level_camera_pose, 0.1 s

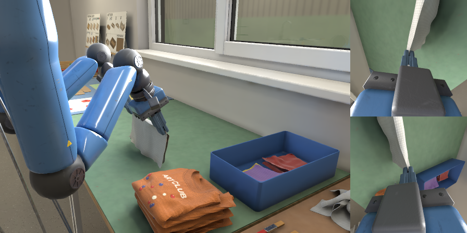R -37 297 771, 37 90 24, 75 -45 48, 2. L -159 295 964, 38 89 24, -75 45 -48, 2. Base. Camera 1209, 0 32 95, 100 0 0
R491574443537590524575455548002 L460574491538589524425545452002 B500500500

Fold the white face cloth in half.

R490572443540588525574453547000 L460572491540588526426547453000
